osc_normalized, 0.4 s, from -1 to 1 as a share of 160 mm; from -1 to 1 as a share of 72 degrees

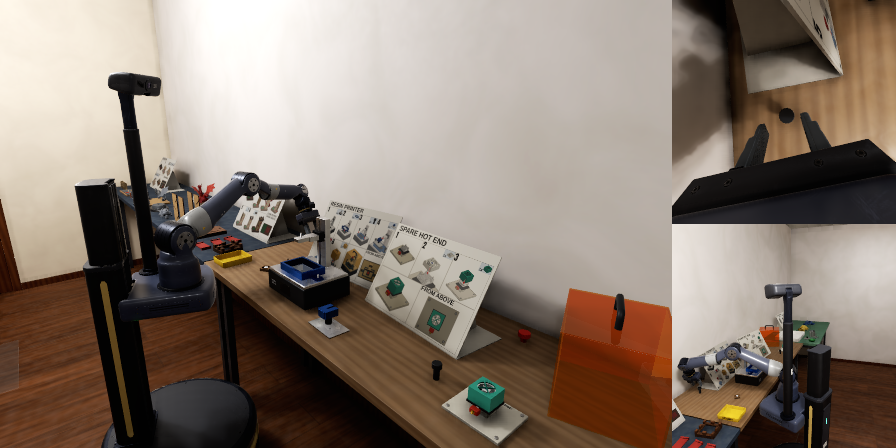R 642 308 81, 23 -39 -89, -86 -51 0, 48. Base. Camera 216 -1460 649, 28 92 -27, 96 -29 -1

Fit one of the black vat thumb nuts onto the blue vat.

[0.015, -0.067, -0.172, 0.000, 0.000, 0.000, 0.12, 0.000, 0.000, 0.000]
